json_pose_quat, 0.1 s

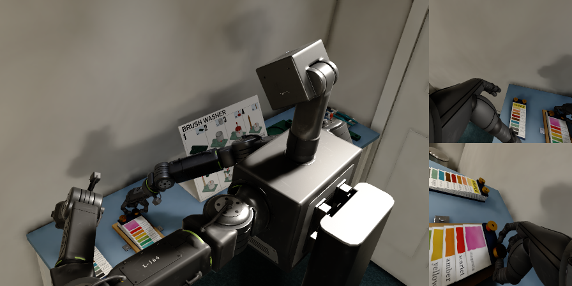R 600 15 42, 0 0 -100, 82 58 0, 14, tips 8 21 91, 22 57 92, 5 37 59, -8 35 51, -18 34 46. L 461 304 331, 17 -56 -81, -84 -51 18, 81, tips 12 11 103, 20 -89 104, 5 -90 106, -8 -34 55, -18 -33 50. Base. Camera -281 721 1157, 51 -64 -58, -74 -66 8
{"right": {"position": [0.600, 0.015, 0.042], "rotation": [0.001, -0.461, -0.887, -0.001], "gripper": 0.014, "thumb": [0.008, 0.021, 0.091], "index": [0.022, 0.057, 0.092], "middle": [0.005, 0.037, 0.059], "ring": [-0.008, 0.035, 0.051], "little": [-0.018, 0.034, 0.046]}, "left": {"position": [0.461, 0.304, 0.331], "rotation": [0.220, 0.843, -0.442, 0.215], "gripper": 0.081, "thumb": [0.012, 0.011, 0.103], "index": [0.020, -0.089, 0.104], "middle": [0.005, -0.090, 0.106], "ring": [-0.008, -0.034, 0.055], "little": [-0.018, -0.033, 0.050]}, "base": [0.000, 0.000, 0.000]}

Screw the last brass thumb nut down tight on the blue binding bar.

{"right": {"position": [0.600, 0.015, 0.043], "gripper": 0.007, "thumb": [0.003, 0.026, 0.090], "index": [0.025, 0.051, 0.091], "ring": [-0.008, 0.035, 0.050]}, "left": {"position": [0.461, 0.303, 0.331], "thumb": [0.012, 0.010, 0.103], "index": [0.020, -0.089, 0.105]}}
